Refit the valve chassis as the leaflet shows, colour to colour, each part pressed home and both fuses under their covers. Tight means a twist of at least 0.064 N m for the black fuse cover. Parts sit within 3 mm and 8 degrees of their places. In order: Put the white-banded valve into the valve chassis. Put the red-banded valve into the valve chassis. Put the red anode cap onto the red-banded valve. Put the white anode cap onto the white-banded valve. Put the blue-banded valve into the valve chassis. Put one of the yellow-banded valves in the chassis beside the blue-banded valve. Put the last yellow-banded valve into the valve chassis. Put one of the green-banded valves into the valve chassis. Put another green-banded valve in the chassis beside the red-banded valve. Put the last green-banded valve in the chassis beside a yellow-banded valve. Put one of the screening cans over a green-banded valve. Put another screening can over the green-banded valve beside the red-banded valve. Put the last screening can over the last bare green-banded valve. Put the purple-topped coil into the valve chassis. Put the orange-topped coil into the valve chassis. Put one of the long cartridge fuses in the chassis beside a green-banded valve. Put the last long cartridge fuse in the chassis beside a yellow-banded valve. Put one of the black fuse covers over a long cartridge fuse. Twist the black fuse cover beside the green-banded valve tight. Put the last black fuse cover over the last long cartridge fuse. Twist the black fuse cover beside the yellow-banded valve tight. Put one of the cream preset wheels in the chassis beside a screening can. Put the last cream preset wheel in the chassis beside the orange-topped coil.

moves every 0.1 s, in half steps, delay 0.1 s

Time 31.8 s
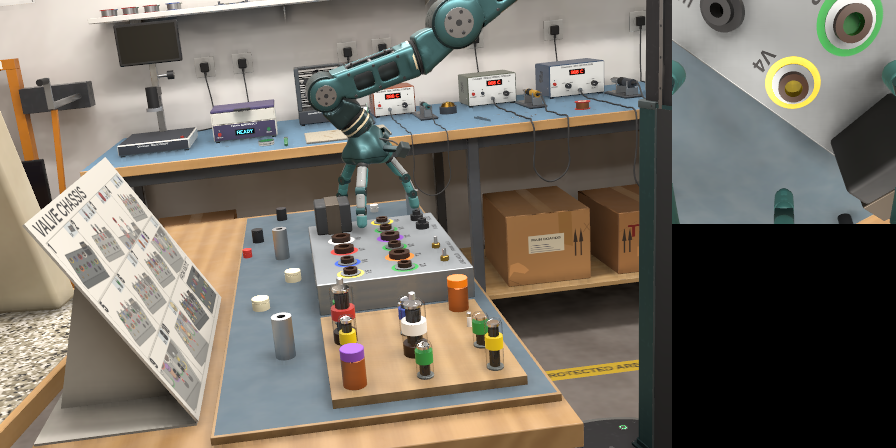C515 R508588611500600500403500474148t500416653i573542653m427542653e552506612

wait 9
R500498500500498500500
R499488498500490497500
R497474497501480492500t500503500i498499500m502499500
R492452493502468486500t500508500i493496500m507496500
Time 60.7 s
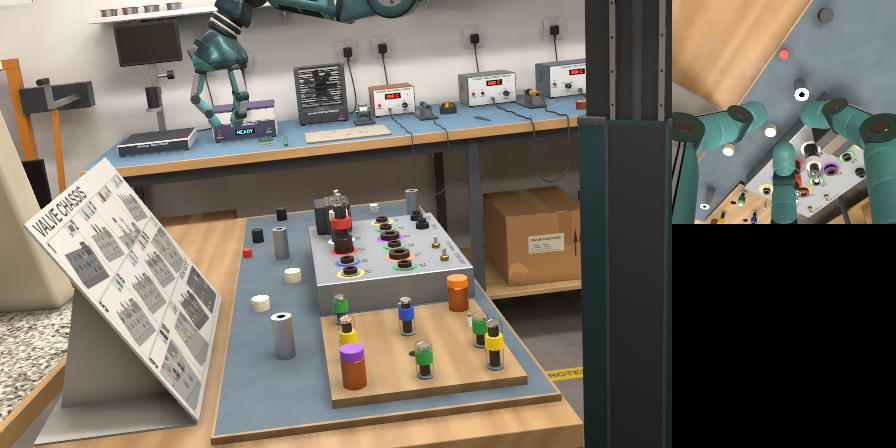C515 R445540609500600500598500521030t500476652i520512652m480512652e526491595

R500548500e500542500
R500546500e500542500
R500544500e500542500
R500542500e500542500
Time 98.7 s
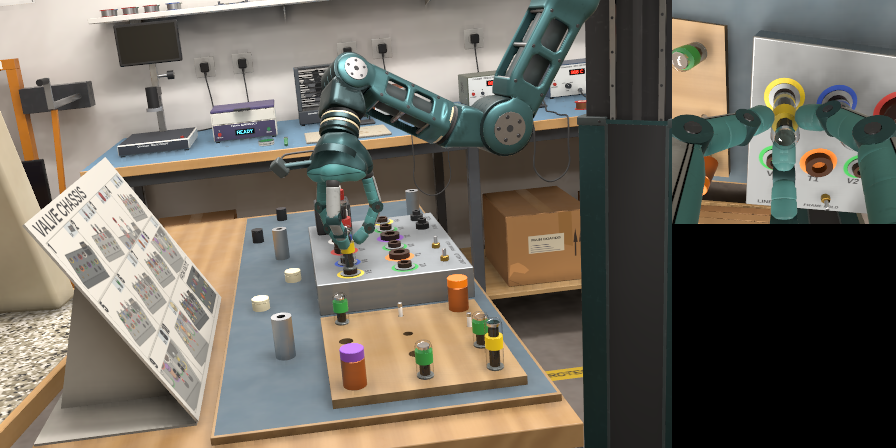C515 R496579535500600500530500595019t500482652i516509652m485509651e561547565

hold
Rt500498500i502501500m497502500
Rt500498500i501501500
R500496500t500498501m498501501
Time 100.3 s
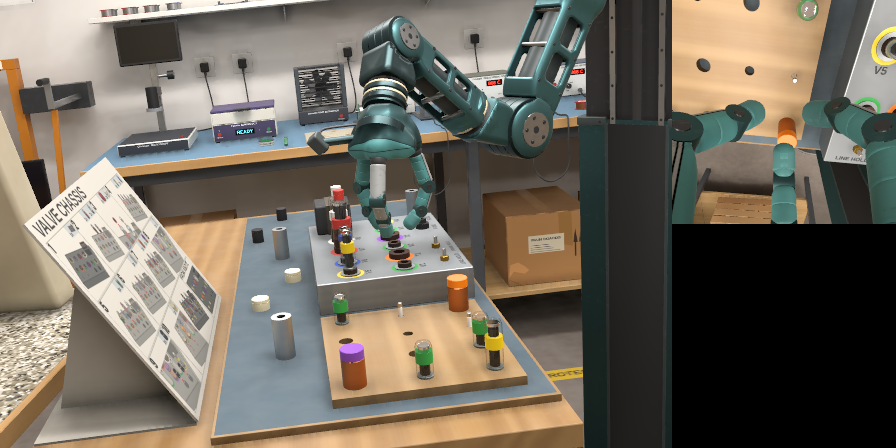C515 R514567504500600500531500595033t500475653i521512652m478512653e566546551

R557502405500502500500
R557506405
R557512405
R554522410
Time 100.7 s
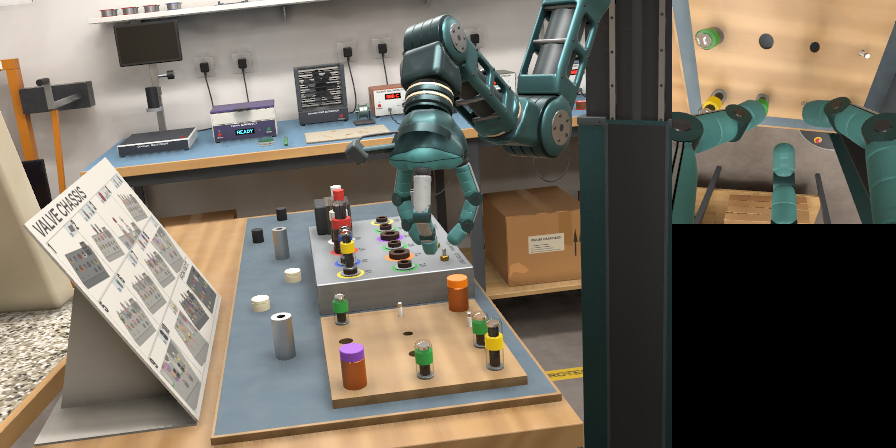C515 R527568483500600501532500595033t500475653i521512652m478512653e571545541

R547536421
R538548436
R523550461
R509542485
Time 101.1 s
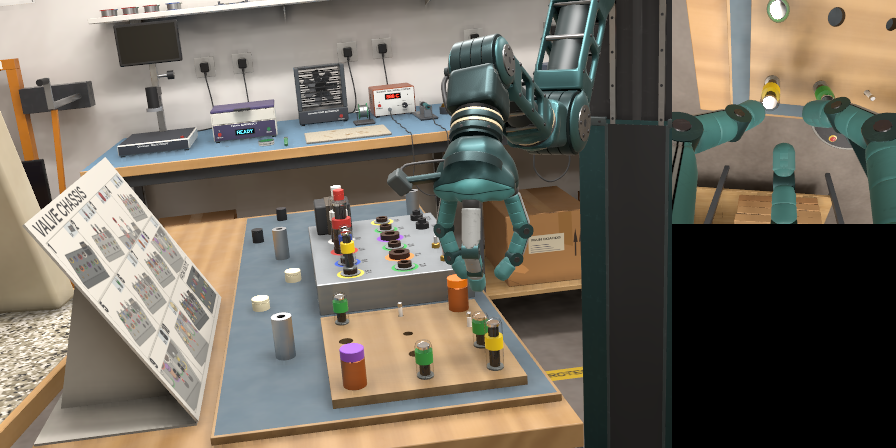C515 R537575466500600501532499595033t500475653i521512652m478512653e576543533

R502526499
hold
hold
hold
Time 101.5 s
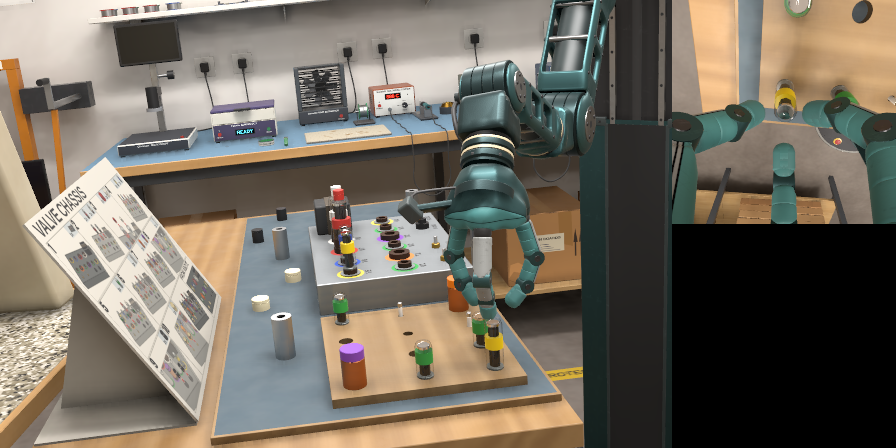C515 R539581464500600500532500595033t500475653i521512652m478512653e578544534

R500520500
R500540500t500503500i498499500m503498500
R501544502t500506500i496498500m505497500
R501534502
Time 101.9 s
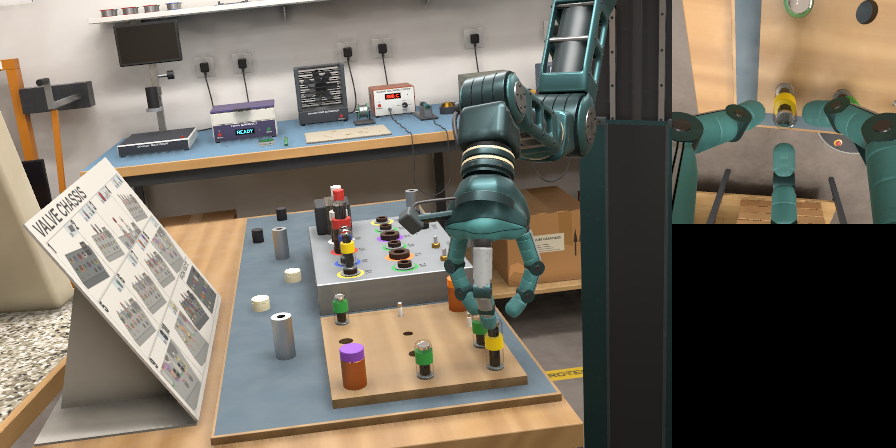C515 R539584464500600500532500595033t500475653i521512652m478512653e578544535

R501520502t500506500i496498501m505497500
R500506500t500506500i496498500m505497500
Rt500506500i496498500m505497500
Rt500501500i495497500m501499500
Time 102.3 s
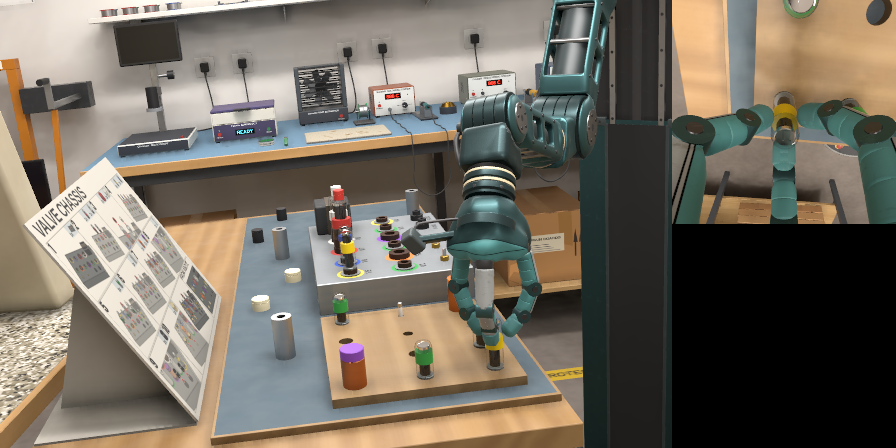C515 R539590464500600500532500595020t500483653i517510653m484509653e579545536

Rt500505497i494496497m507496496
Rt500512493i485491491m516491490
R500498500t500515492i483490489m519489488
R500482500m517490489
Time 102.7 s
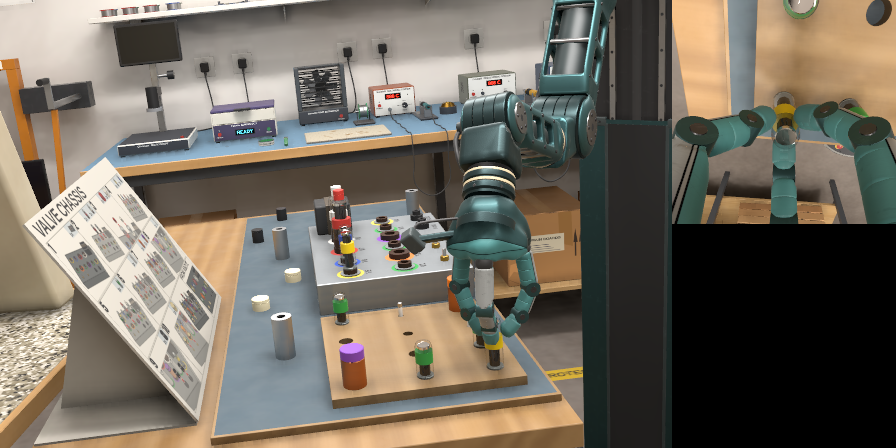C515 R539590464500600500532500595016t500485652i515509653m486508653e579545536

R498462501m517490490
R498438510499502498500
R496422521499504498500
R492428545500506500500t500514493i483490490m518489489
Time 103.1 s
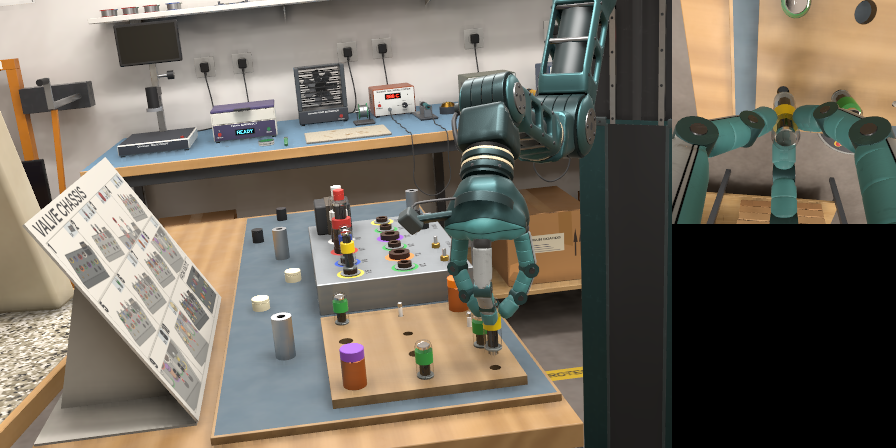C515 R538582465500600500532500595015t500485652i515508652m486508652e578545535

R488446568500508500500t500516492i481489488m520488487
R483472591502508499500t500518490i478488486m523487485
R480490603502510499500t500519490i477487485m524486484
R480498609502510499500
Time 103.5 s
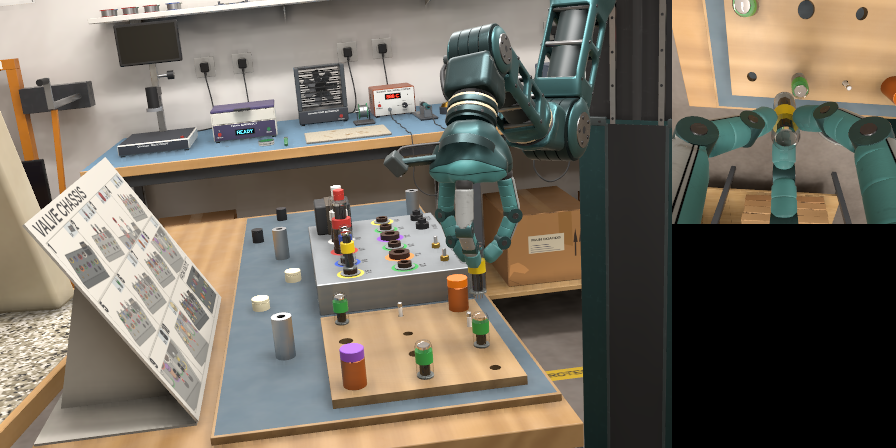C515 R537570476500600498537502593015t500485652i515508652m486508652e577547540

R480500609503510500500t500518490
R480502609503510500500
R480504609502510499500
R480502609502510499500
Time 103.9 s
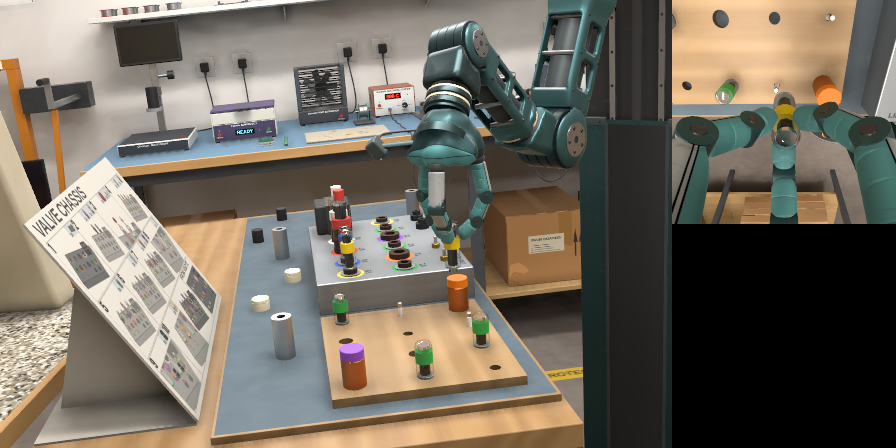C515 R532570502499600499545501590015t500485652i514508652m486508652e579552553

R478500607502510499500
R478502607502510499500
R480502609503510500500
R480500609503510500500
